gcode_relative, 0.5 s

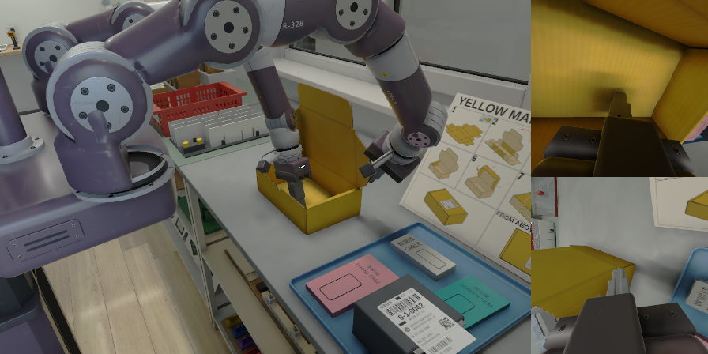R 585 -152 905, 19 61 -77, 30 -78 -55, 0. L 482 -8 795, 1 -28 -96, -1 -96 28, 0. Base. Camera -6 -657 1323, 45 75 -48, 84 -55 -6

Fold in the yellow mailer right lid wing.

T1 G91 G1 X-51.1 Y34.9 Z0.4 A-5.2 B-11.1 C-4.0 S0.0
T2 G91 G1 X-0.2 Y0.2 Z-0.3
